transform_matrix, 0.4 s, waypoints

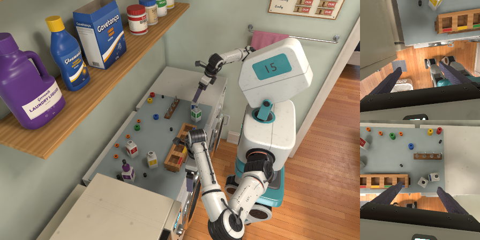R 425 -254 262, 30 -5 -95, -17 -99 0, 120. L 300 280 239, 0 0 -100, 0 -100 0, 128. Base. Camera 175 797 1121, 24 -66 -71, -95 -33 -1
right matrix: 0.939 -0.166 0.302 0.425 -0.160 -0.986 -0.048 -0.254 0.306 -0.003 -0.952 0.262; gripper: 0.120
left matrix: 1.000 0.000 0.000 0.300 0.000 -1.000 0.000 0.280 0.000 0.000 -1.000 0.239; gripper: 0.128
base: 0.000 0.000 0.000

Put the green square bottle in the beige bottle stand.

right matrix: 0.891 -0.450 0.061 0.442 -0.449 -0.893 -0.032 -0.277 0.069 0.001 -0.998 0.180; gripper: 0.071
left matrix: 1.000 0.000 0.000 0.300 0.000 -1.000 0.000 0.279 0.000 0.000 -1.000 0.239
